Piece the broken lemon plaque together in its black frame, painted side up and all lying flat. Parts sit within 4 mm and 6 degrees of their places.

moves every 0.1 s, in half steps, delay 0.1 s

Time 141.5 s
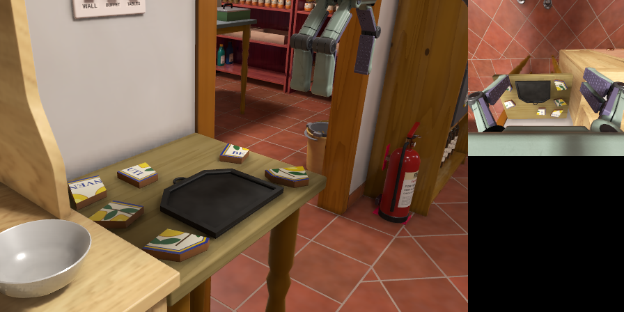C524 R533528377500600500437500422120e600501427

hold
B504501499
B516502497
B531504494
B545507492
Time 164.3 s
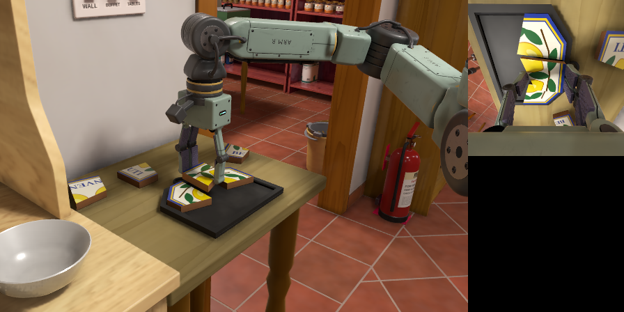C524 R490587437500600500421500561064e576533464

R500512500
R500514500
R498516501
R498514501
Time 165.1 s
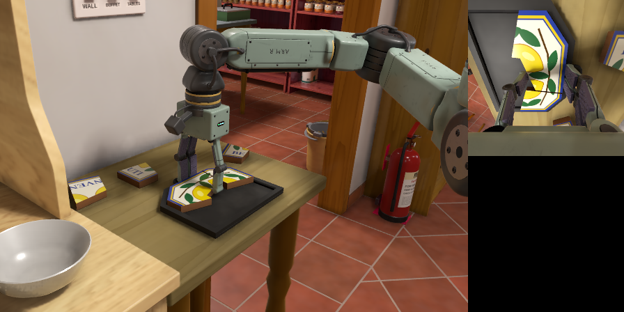C524 R489592437500600500421500561064e575536464

hold
hold
R498502501500500500510
R498502501500500500508
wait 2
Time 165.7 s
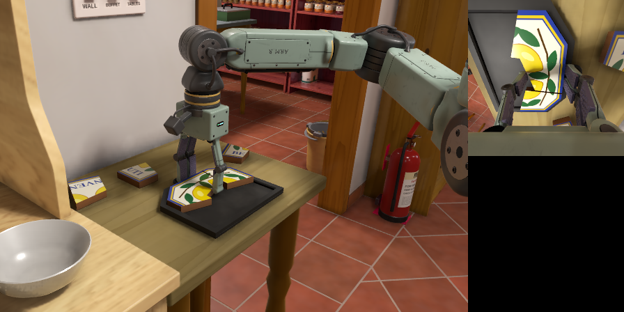C524 R489592437500600500421500561070e575536464

R502498499
R502492499
R500486500
R492478503500502500500
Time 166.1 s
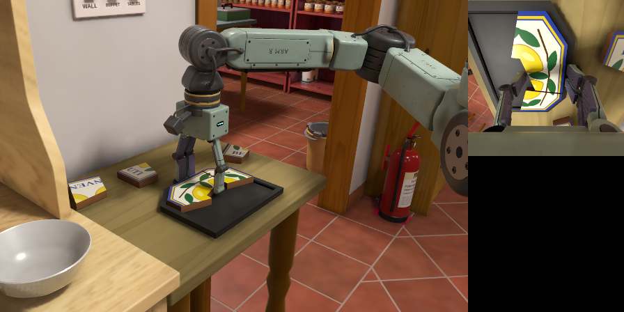C524 R489591437500600500421500562072e575535464

R480474507500502500505
R461478514500504500500
R438486520500506500500
R418496527500508500500
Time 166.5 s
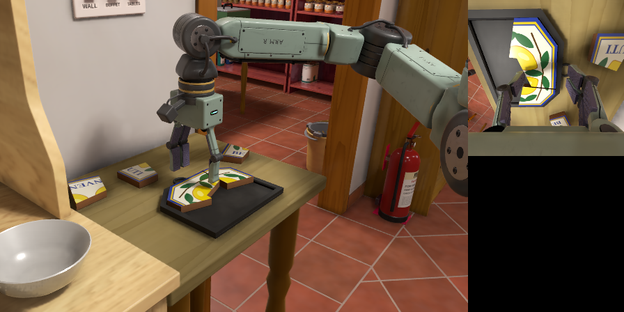C524 R485586438500600500422500563077e571533463

R406504531500510500500
R408508530501510502500
R418510527501508502500
R439508522501506502500
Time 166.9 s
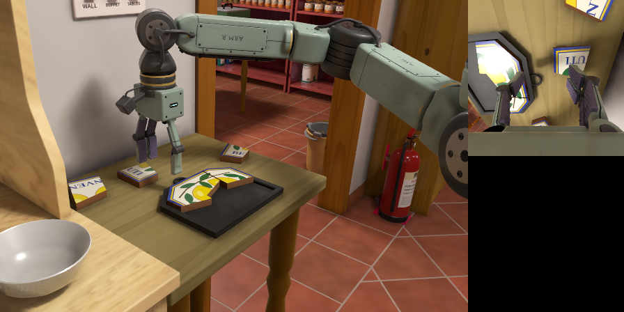C524 R465587445501600500427501569077e552533457

R459506515501504502500
R480504507
hold
hold
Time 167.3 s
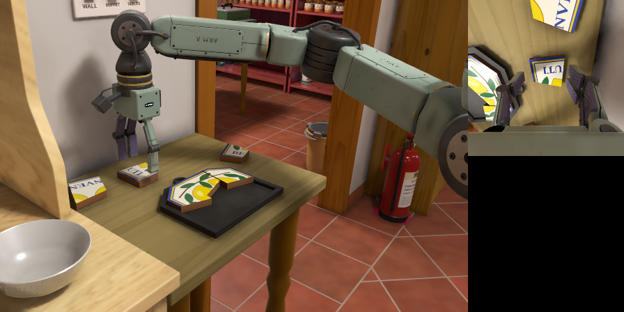C524 R457588448501600500429501570077e547534455

hold
R500508500
R500516500
R500522500
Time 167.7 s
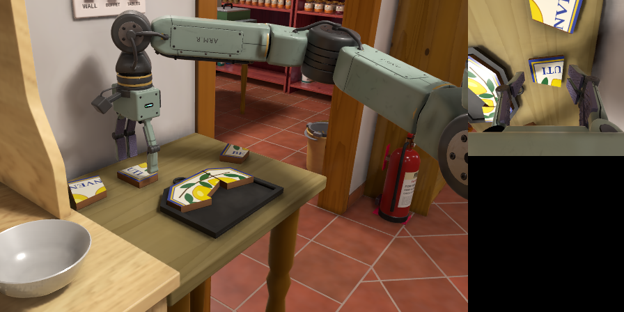C524 R457589448500600500429500570077e547535455

R500520500
R500518500
R500512500500502500460
R500508500500502500460
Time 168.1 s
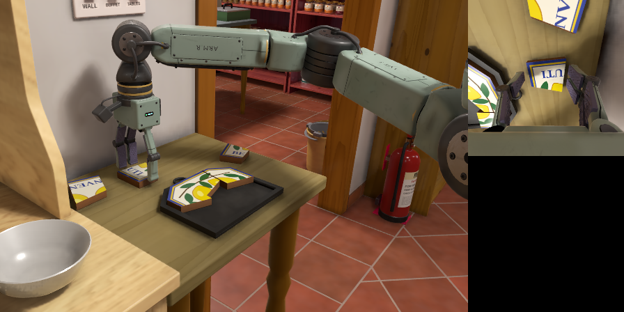C524 R457593448500600500429500570077e547537456

R500502500500500500460
R500500500500500500460
R500500500500500500460
R500500500500500500490
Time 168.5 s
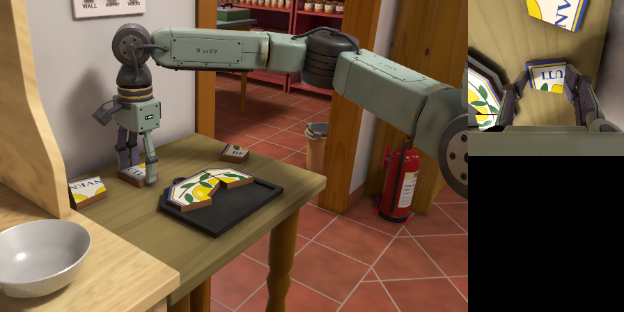C524 R457594448500600500429500571065e547537456

R500500500500500500490
R500500500500500500490
R500498500
R500492500
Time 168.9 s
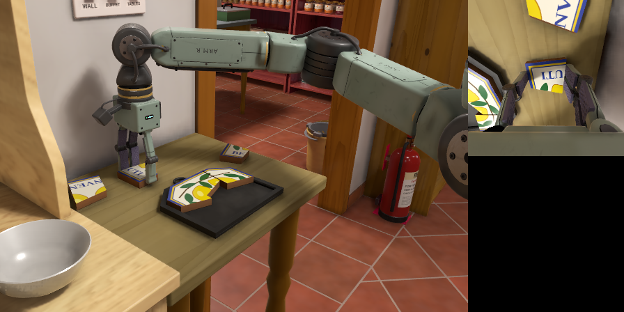C524 R457594448500600500429500571064e547537456

R502482499500498500500
R509470499500494500500
R519464496500486500500
R541464492500466500500
